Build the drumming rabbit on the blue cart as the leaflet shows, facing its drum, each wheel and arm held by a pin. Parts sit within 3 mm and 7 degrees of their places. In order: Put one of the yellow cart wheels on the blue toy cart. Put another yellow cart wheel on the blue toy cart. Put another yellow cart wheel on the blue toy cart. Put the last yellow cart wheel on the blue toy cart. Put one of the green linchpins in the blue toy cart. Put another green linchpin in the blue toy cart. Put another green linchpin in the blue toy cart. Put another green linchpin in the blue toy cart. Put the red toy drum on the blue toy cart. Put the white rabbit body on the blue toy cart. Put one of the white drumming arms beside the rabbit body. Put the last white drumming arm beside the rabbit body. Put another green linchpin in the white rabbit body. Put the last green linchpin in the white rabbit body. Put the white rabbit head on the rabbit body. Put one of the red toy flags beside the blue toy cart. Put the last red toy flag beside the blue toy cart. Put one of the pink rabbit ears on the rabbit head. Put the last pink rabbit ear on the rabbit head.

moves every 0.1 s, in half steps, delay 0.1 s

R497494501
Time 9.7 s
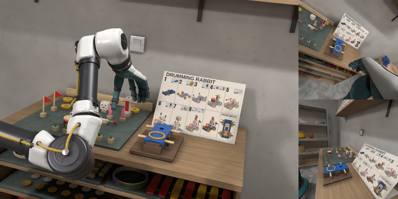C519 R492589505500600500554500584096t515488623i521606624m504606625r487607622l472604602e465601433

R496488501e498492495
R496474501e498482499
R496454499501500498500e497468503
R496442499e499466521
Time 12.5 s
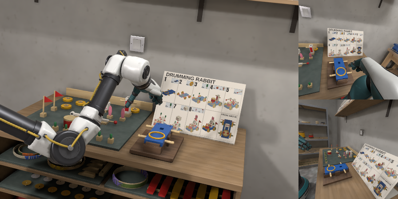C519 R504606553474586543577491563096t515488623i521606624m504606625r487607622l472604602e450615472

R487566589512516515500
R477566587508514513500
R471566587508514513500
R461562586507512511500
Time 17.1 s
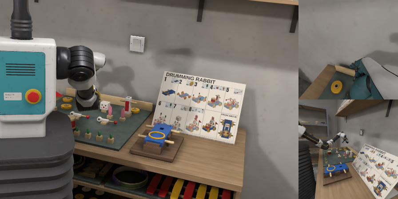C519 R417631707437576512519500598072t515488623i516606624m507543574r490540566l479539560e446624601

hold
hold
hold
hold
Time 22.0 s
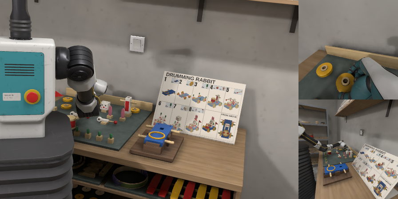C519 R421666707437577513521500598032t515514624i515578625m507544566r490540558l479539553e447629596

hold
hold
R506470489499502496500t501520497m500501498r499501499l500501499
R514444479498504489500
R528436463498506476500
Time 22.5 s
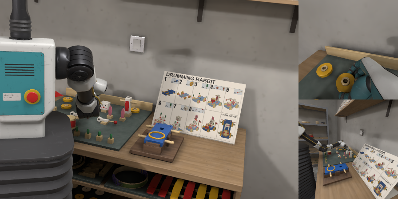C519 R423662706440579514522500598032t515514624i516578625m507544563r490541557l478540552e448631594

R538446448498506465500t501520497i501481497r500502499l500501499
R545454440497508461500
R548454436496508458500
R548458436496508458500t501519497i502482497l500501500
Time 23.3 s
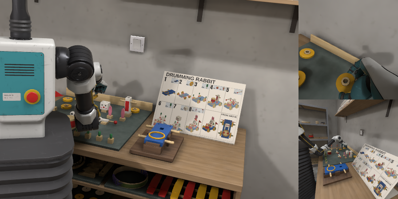C519 R443647681489598515530489595033t515514624i515578625m507545563r490543556l478542551e449641580

R560486396494508457500
R558488397494508457500
R558488396496508458500t501519497i502481497
R558488397496508458500
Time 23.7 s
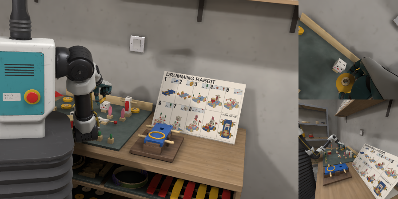C519 R457645661517598513532482593033t515514624i515578625m507545563r490543556l478542551e450647568

R560490396496510458500
R560496396495510460500
R557504395494508462500
R555514394494506464500
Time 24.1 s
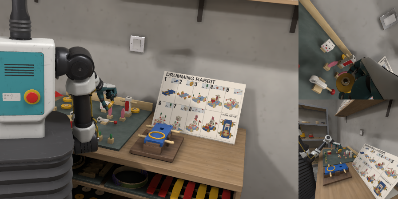C519 R469644641542590509532476592032t515514624i515578626m507545563r490543556l478542551e453652551

R553522394495506466500
R554526396496506469500
R552528397498506470500
R552528397498508470500
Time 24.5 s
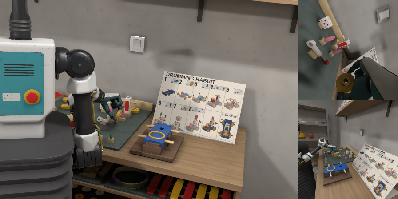C519 R481649621561579505530471591032t515514624i515578626m507545563r490543556l478542551e462651527

R552528397496508471500
R551526399496506471500
R553526400496506471500
R552522421497504478500
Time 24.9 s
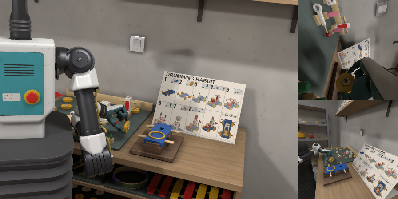C519 R492654600576566501528467590032t515514624i515578626m507545563r490543556l478542551e474641503

R547512447499504485500
R528504476
R511500493
hold
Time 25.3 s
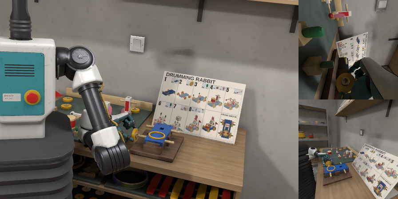C519 R499656593580561499527466590032t515514624i515578626m507545563r490543556l478542551e484633498

hold
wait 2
R497498501
R497500503
hold
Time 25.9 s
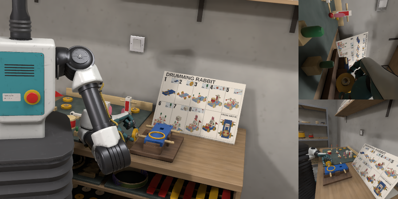C519 R499656593580561499527466590032t515514624i515578626m507545563r490543556l478542551e484633498

hold
hold
R504498501499500497500
R511498500499500496500
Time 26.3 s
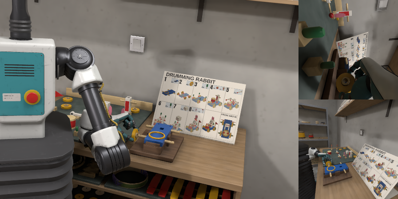C519 R499656593580560499527466590032t515514624i515578626m507545563r490543556l478542551e485633498

R520498497
R524498494499502497500
R531496492
R533496491
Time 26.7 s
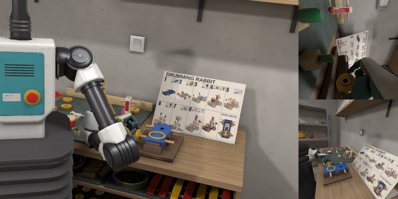C519 R505656592581559498527466590033t515514624i515578626m507545563r490543556l478542551e494628500

R533498491
R526498492
R514498496
hold
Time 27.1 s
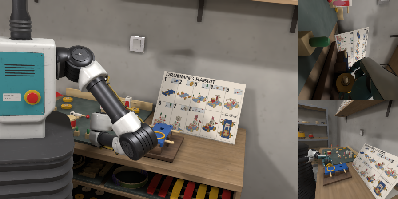C519 R510656590581559498527466590033t515514624i515578626m507545563r490543556l478542551e505619503

hold
Rt500515498i501486498
Rt500505500i500495500
Rt500499500i500501500
Rt500497500i500503500
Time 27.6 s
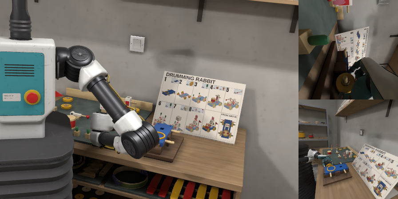C519 R510656590581559498527466590035t515512624i515580626m507545563r490543556l478542551e505619503

Rt500495500i500505500
Ri500505500m500499505r500498503l501498502
Rt500498500i500503500m500498507l500499503
Rm500498508r500498507l500499504
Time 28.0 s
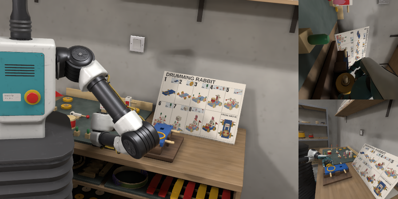C519 R511656590581559498527466590041t515508625i515585626m507543567r490542558l478541553e505619503

Rm500500506r500500504l500499503
Rm500501504r500500503l501498504
Rm500501503r500500502
Rr500500502l501499503
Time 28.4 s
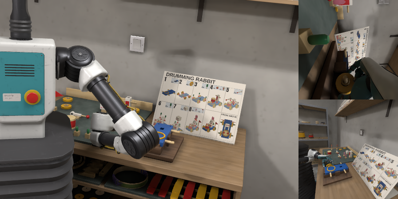C519 R510656590581559498527466590040t515508624i515585626m507543574r490541563l478539557e505619503

Rr500500502
Rr500500502
R485498505t500498500i500502500l500501501
R464498511r500499501
R451484519499500502500
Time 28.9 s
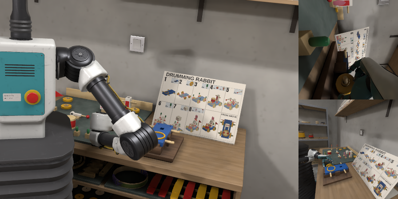C519 R508656591581559498527466590042t515507624i515586626m507543574r490541566l479539559e500623501

R456458527496500505500
R467448545489500513500
R472462566483502524500
R467478586478500531500
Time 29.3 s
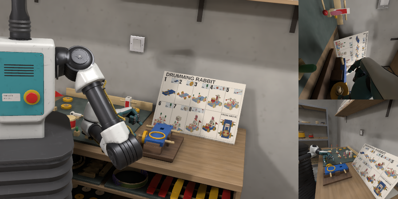C519 R501649599576565493530474592043t515507624i515587626m507543574r490540566l478539560e493634510

R459484591477498534500
R449484594479496535500
R441484594481494536500
R435486594483490534500
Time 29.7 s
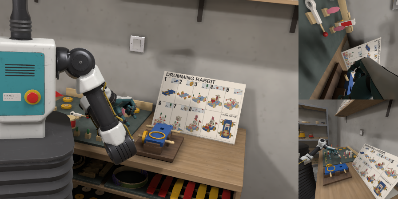C519 R492647617559579484532495595043t515507624i515587626m507543574r490540566l479539560e485644537

R428484593485488535500
R425486590490488535500
R423486589492486533500
R423490585496484530500
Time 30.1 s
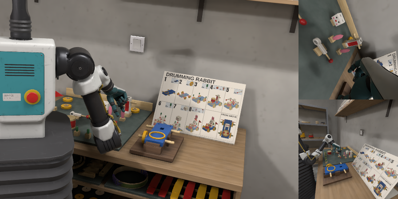C519 R477646635541589481523510597043t515507624i515587626m507543574r490540566l479539560e470646561

R420488582496484530500
R419490577496484530500
R415488578497482531500
R414490575500482530500
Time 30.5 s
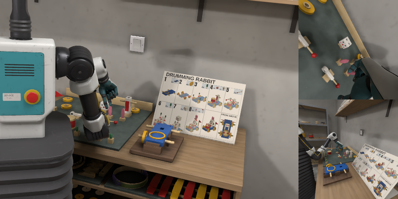C519 R461644651524595481509517598043t515507624i515587626m507543574r490540566l479539560e458643576

R412490573503480529500
R414490569503480527500
R412490568503480527500
R408490567505480527500
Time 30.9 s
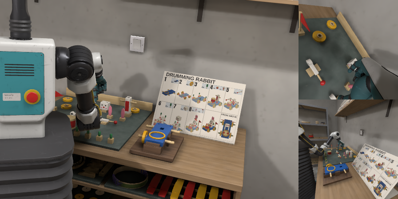C519 R443643665509598484493517598043t515507624i515587626m507543574r490540566l479539560e448637586

R407492564506480530500
R406492562507478528500
R404490559507478528500
R403498557510478527500
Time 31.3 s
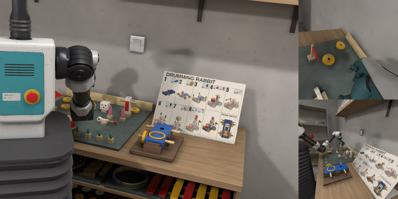C519 R424642678492599486475511596043t515507624i515587626m507543574r490540566l479539560e440631593

R404512555510478527500
R416538546508480524500
R436568537508486520500
R460586522506492513500
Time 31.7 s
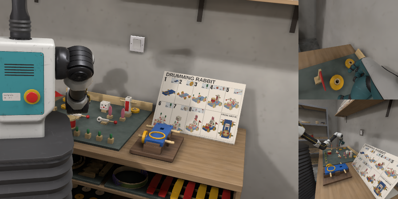C519 R407648688478597489462502592043t515507624i515587626m507543574r490540566l479539560e435627597

R480582508
R494556500
R499530496
R501506496
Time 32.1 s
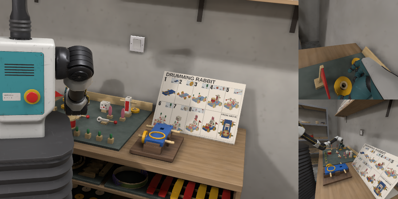C519 R404661690476596490460500592043t515507624i515587626m507543574r490540566l479539560e435628595

hold
hold
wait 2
R501496496
hold
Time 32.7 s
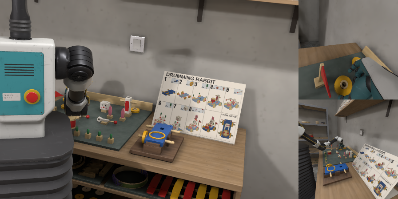C519 R404661690476597490460499592043t515507624i515587626m507543574r490540566l479539560e435629595

R499496496
hold
hold
R499506497500498500500
R499518496
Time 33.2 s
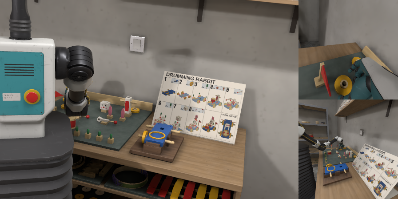C519 R405661689476597490460499592043t515507624i515587626m507543574r490540566l479539560e435629594

R499524496
R499524496
R497512497
hold
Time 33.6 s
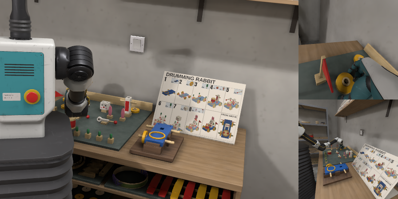C519 R405666689476596490460500591043t515507624i515587626m507543574r490540566l479539560e436630594

R499496497
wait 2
Rt500511500i500489500
Rt500505500i500496500
hold
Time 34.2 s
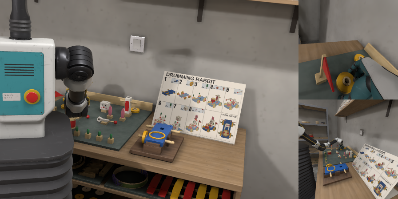C519 R405666689476596490460499591036t515511625i515581626m507543574r490540566l479539560e436630594

Rt500501500i500497500
Rt500509499i500488499m500500498r500500498l500500498
R499496497500498500500t501517498i502481497m500500497r500500497
Rt501520497i502480496m500500497l501500497
